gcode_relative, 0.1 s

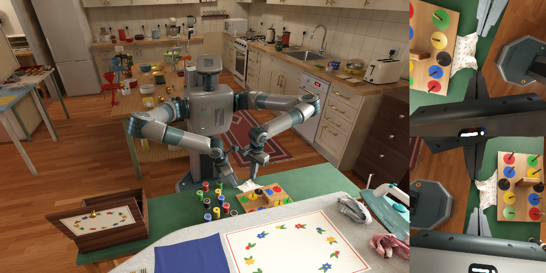R 562 -25 821, 1 37 -93, 100 -2 1, 2. L 535 94 814, -1 0 -100, -89 -46 1, 2. Base. Camera 1322 -366 1633, -82 21 -54, 27 96 -3

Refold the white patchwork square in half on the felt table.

T1 G91 G1 X-0.8 Y0.5 Z0.1 A0.0 B0.0 C0.0 S0.0
T2 G91 G1 X0.0 Y0.0 Z0.0 A0.0 B0.0 C0.0 S0.0
